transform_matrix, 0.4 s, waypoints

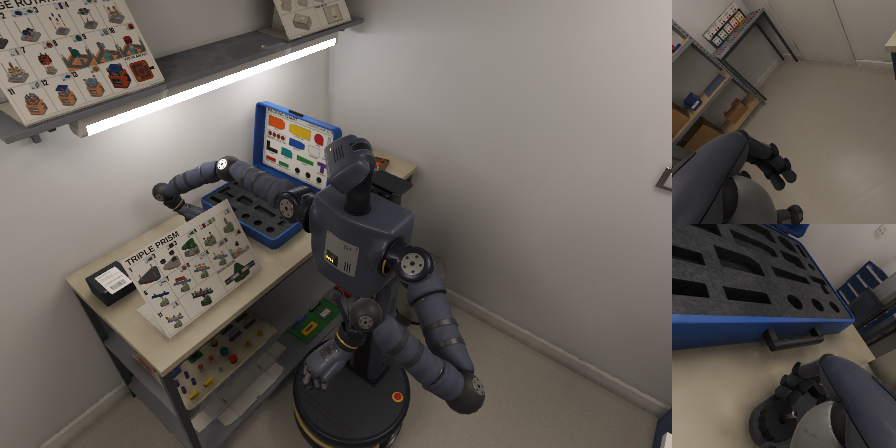R 161 -721 32, 0 1 -100, -68 74 0, 47, tips 15 16 124, 24 78 126, 6 78 126, -10 40 66, -22 39 59. L 437 201 246, 0 0 -100, -94 34 0, 21, tips 15 -29 125, 24 -65 125, 7 -65 125, -10 -41 66, -21 -39 60. Base. Camera 853 568 1192, -60 -48 -64, -64 77 2
right matrix: -0.738 -0.675 0.003 0.161 -0.675 0.738 0.006 -0.721 -0.007 0.003 -1.000 0.032; gripper: 0.047; thumb: 0.015 0.016 0.124; index: 0.024 0.078 0.126; middle: 0.006 0.078 0.126; ring: -0.010 0.040 0.066; little: -0.022 0.039 0.059
left matrix: -0.343 -0.939 -0.004 0.437 -0.939 0.343 0.004 0.201 -0.003 0.005 -1.000 0.246; gripper: 0.021; thumb: 0.015 -0.029 0.125; index: 0.024 -0.065 0.125; middle: 0.007 -0.065 0.125; ring: -0.010 -0.041 0.066; little: -0.021 -0.039 0.060
base: 0.000 0.000 0.000

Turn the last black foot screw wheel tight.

right matrix: 0.014 -1.000 0.004 0.161 -1.000 -0.014 0.001 -0.720 0.000 -0.004 -1.000 0.032; gripper: 0.034; thumb: 0.015 0.023 0.124; index: 0.024 0.070 0.126; middle: 0.006 0.071 0.126; little: -0.021 0.039 0.059
left matrix: -0.343 -0.939 -0.004 0.437 -0.939 0.343 0.003 0.202 -0.002 0.004 -1.000 0.247; gripper: 0.022; thumb: 0.015 -0.028 0.125; index: 0.024 -0.066 0.126; little: -0.022 -0.039 0.059
base: 0.000 0.000 0.001
